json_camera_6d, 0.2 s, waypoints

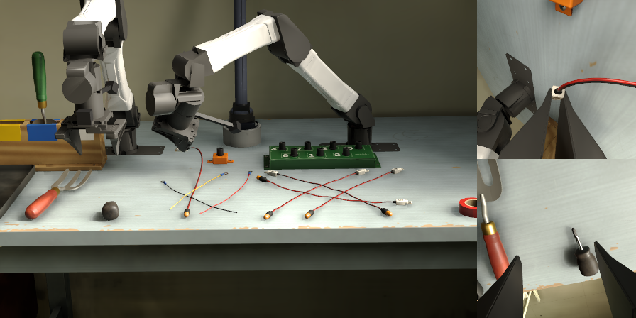R -297 -19 1689, 2 94 35, 100 0 -7, 75. L -130 -30 1901, -36 50 79, -15 80 -58, 11. Camera 655, -2 -94 -33
{"right": {"position": [-0.297, -0.019, 1.689], "rotation": [0.071, -0.349, 0.934, 0.997, 0.005, -0.074], "gripper": 0.075}, "left": {"position": [-0.130, -0.030, 1.901], "rotation": [0.921, 0.330, 0.209, -0.154, 0.798, -0.582], "gripper": 0.011}}

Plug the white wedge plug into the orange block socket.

{"right": {"position": [-0.297, -0.019, 1.689], "rotation": [0.071, -0.349, 0.934, 0.997, 0.005, -0.074], "gripper": 0.075}, "left": {"position": [-0.119, -0.037, 1.899], "rotation": [0.929, 0.146, 0.341, 0.062, 0.845, -0.532], "gripper": 0.006}}
